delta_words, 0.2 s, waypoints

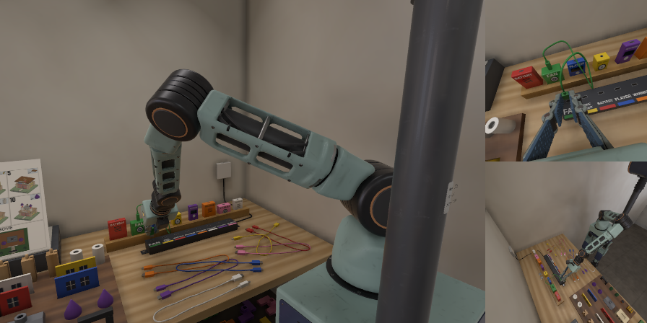R -311 437 884, -38 70 60, 84 -1 54, 16. Camera 518, 0 22 98, 100 0 0

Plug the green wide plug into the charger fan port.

R down 7 close 16
